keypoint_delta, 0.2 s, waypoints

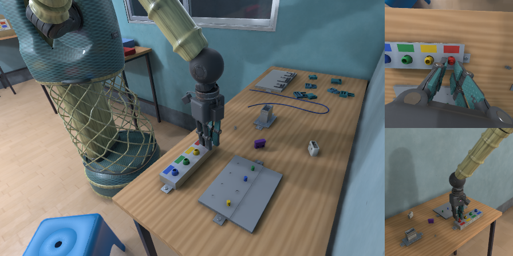R 23 408 520, 0 100 0, 79 0 61, 18. Camera 465, -4 57 82, 100 7 0

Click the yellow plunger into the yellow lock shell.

R500485499
